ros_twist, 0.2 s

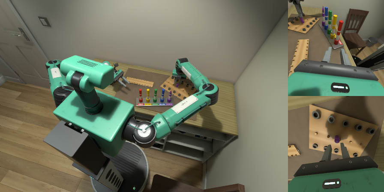R 699 -247 87, -1 1 -100, 18 -98 -1, 30. L 466 103 135, -13 -89 -44, -99 15 1, 30. Base. Camera -183 -379 1044, 53 27 -80, 44 -90 -1

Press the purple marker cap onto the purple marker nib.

right_twist: {linear: {x: 0.046, y: -0.016, z: -0.033}, angular: {x: 0.00, y: 0.00, z: 0.00}}
right_gripper: {position: 0.030}
left_twist: {linear: {x: 0.000, y: 0.000, z: 0.000}, angular: {x: 0.00, y: 0.00, z: 0.00}}
left_gripper: {position: 0.030}
cmd_vel: {linear: {x: 0.000, y: 0.000}, angular: {z: 0.00}}
